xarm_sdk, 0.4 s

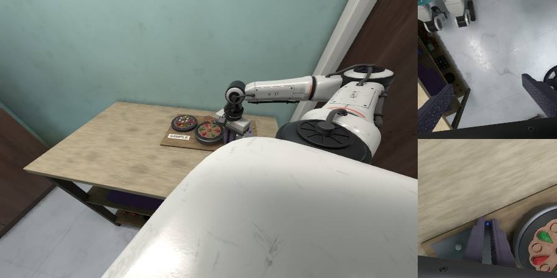R 245 -497 27, 0 0 -100, 98 -22 0, 12. L 417 308 455, 0 0 -100, 0 100 0, 128. Base. Head -61 43. Camera 110 -72 483, 36 -64 -68, -87 -49 0
right.set_servo_cartesian([244.8, -496.6, 26.7, 179.9, 0.2, 77.5])
right.set_gripper_position(79)
left.set_servo_cartesian([416.7, 307.9, 454.9, -180.0, 0.0, -180.0])
left.set_gripper_position(850)
base.move(0.0, 0.0, 0.0)
head.move(-60.9, 42.9)

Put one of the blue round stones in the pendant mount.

right.set_servo_cartesian([251.1, -499.0, 49.6, 179.9, 0.2, 77.7])
right.set_gripper_position(59)
base.move(-0.1, 0.0, 0.0)
